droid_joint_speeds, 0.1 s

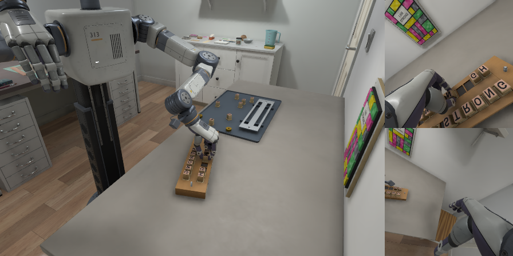R joints 99 74 -63 119 -97 93 -137, 469 -328 1261, 0 0 -100, 100 0 0, 96, tips 15 -12 123, 21 106 124, 4 106 125, -13 107 122, -28 104 102. L joints 67 18 -88 87 32 -90 100, 603 60 907, 0 0 -100, -88 -48 0, 5, tips 17 -33 124, 16 -60 125, 7 -45 63, -10 -43 56, -22 -42 50. Torso joints 770. Base. Camera 1046 -487 1434, -59 63 -50, 73 69 1

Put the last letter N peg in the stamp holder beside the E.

[0.00, 0.00, 0.00, 0.00, 0.00, 0.00, 0.00, 0.00, 0.000, 0.000, 0.000, 0.000, 0.000, 0.000, 0.000, 0.000, 0.000, 0.000, 0.000, 0.000, 0.000, 0.000, 0.000, -0.01, -0.01, -0.01, 0.00, -0.03, 0.02, 0.02, 1.00, 0.000, 0.000, 0.000, 0.000, 0.000, 0.000, 0.000, 0.000, 0.000, 0.000, 0.000, 0.000, 0.000, 0.000, 0.000, -0.001, 0.000, 0.000, 0.00]
